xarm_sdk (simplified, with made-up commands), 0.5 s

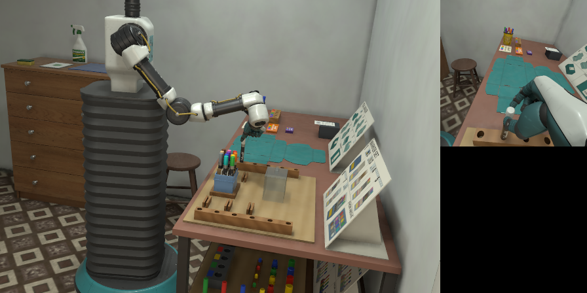R 496 -60 160, -36 34 -87, 42 89 17, 8, tips 15 30 124, 15 63 125, 6 43 74, -10 40 66, -22 39 59. Base. Camera 411 -1879 731, -1 95 -32, 100 3 7
arm.set_servo_cartesian([495.7, -60.5, 159.8, 168.9, -27.7, 160.0])
arm.set_gripper_position(74)
arm.move_thumb(15.5, 29.9, 124.1)
arm.move_index(15.3, 63.3, 125.4)
arm.move_middle(6.1, 43.3, 73.9)
arm.move_ring(-9.9, 40.0, 66.2)
arm.move_little(-21.6, 39.2, 59.1)
base.move(0.0, 0.0, 0.0)

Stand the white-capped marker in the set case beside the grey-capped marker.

arm.set_servo_cartesian([495.7, -59.5, 168.3, 168.8, -27.7, 160.1])
arm.set_gripper_position(0)
arm.move_thumb(16.4, 42.3, 121.4)
arm.move_index(18.0, 49.5, 121.9)
arm.move_middle(6.0, 43.4, 71.0)
arm.move_ring(-9.9, 40.0, 63.2)
arm.move_little(-20.6, 39.1, 57.1)
